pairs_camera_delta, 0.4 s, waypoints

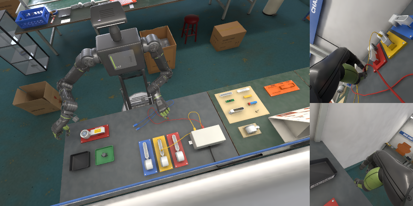R -597 220 933, -7 77 63, -69 41 -59, 16, tips 15 25 124, 15 69 125, 6 43 74, -10 40 66, -22 40 59. L 80 99 1012, 49 73 47, -10 -50 86, 1, tips 15 -36 125, 16 -59 125, 7 -44 63, -10 -43 57, -22 -42 51. Base. Camera 1043, -7 -49 -87

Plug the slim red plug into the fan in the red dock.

R: rotation rx=-0.1 ry=+0.0 rz=+0.0 grip=-1 thumb thumb_x=+0 thumb_y=+0 thumb_z=+0 index index_x=+0 index_y=+0 index_z=+0 middle middle_x=+0 middle_y=+0 middle_z=+0 ring ring_x=+0 ring_y=+0 ring_z=+0 little little_x=+0 little_y=+0 little_z=+0 | L: position x=+13 y=+25 z=-29 rotation rx=-11.6 ry=-23.7 rz=-8.2 grip=-1 thumb thumb_x=+1 thumb_y=-9 thumb_z=-3 index index_x=+1 index_y=+8 index_z=-2 middle middle_x=+0 middle_y=+0 middle_z=+0 ring ring_x=+0 ring_y=+0 ring_z=+0 little little_x=+1 little_y=+1 little_z=+1 | base forward=+0 left=+0 turn_left=+0.0
